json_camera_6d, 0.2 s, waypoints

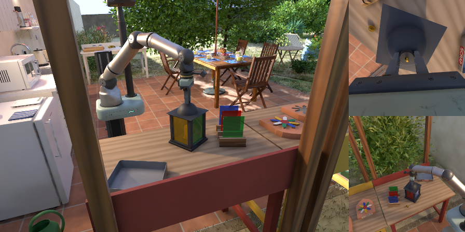R 69 -82 1151, 5 91 41, -30 41 -86, 31. Camera 649, -4 -91 -41
{"arm": {"position": [0.069, -0.082, 1.151], "rotation": [0.952, 0.080, -0.296, -0.303, 0.406, -0.862], "gripper": 0.031}}

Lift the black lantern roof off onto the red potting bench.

{"arm": {"position": [0.069, -0.082, 1.151], "rotation": [0.951, 0.081, -0.297, -0.304, 0.405, -0.862], "gripper": 0.017}}
